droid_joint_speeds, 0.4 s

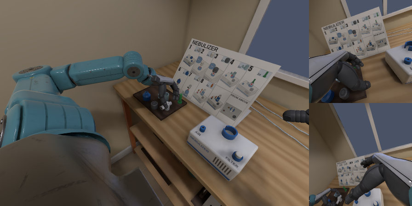R joints 80 25 -49 138 -136 82 -56, 399 46 362, 8 90 -42, 100 -8 4, 96, tips 15 -12 123, 21 106 124, 4 106 125. L joints -33 75 39 128 69 -54 51, 423 363 123, 9 -39 -92, -98 -21 -1, 51, tips 15 -14 124, 24 -80 126, 6 -80 125. Torso joints 311. Base. Head 53 42. Camera 116 67 493, 44 59 -67, 80 -60 0

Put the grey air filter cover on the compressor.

[0.00, 0.00, 0.00, 0.00, 0.00, 0.00, 0.00, 0.00, 0.000, 0.000, 0.000, 0.000, 0.000, 0.000, 0.000, 0.000, 0.000, -0.09, -0.43, 0.12, -0.38, -0.09, 0.05, -0.22, 0.47, 0.000, 0.000, 0.000, 0.000, 0.000, 0.000, 0.000, 0.000, 0.000, 0.000, 0.000, 0.000, 0.000, 0.00, 0.00]
